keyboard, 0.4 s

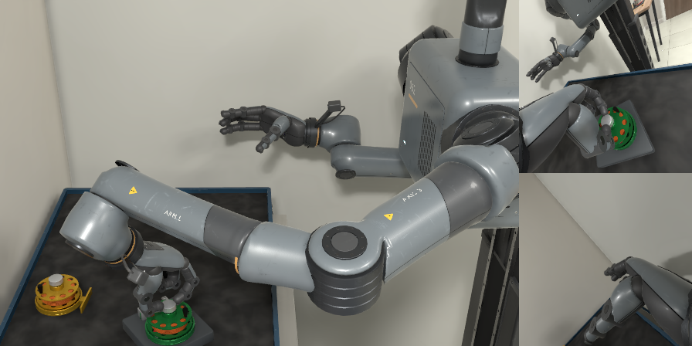R -31 617 1299, -78 6 -63, -62 -21 75, 96, tips 17 -13 122, 29 106 123, 6 107 125, -18 107 121. L -145 719 868, -1 100 1, -68 0 -74, 7, tips 18 -30 107, 25 -63 109, 6 -44 65, -13 -41 58. Base. Camera 783, 0 48 88, 100 0 0

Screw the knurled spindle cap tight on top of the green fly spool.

L> d1 e14 x7 middle 0 -1 0 ring 0 -1 -1
